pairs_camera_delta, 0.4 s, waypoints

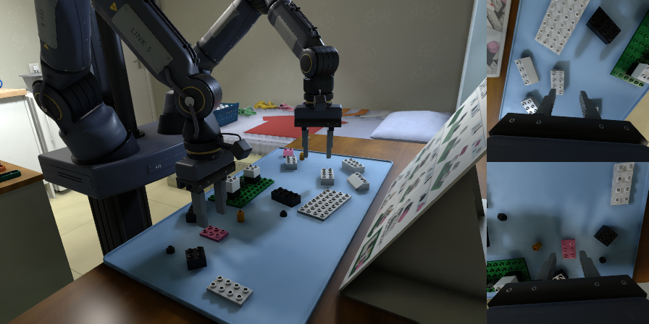R -60 100 599, 6 94 35, -57 32 -76, 46. L 190 -24 804, 6 94 34, -96 -4 27, 46. Base. Camera 346, -7 -94 -34

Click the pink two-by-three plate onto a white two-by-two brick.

L: position x=+41 y=-7 z=+14 rotation rx=-0.2 ry=-3.0 rz=-1.3 | base forward=+0 left=+0 turn_left=+0.0
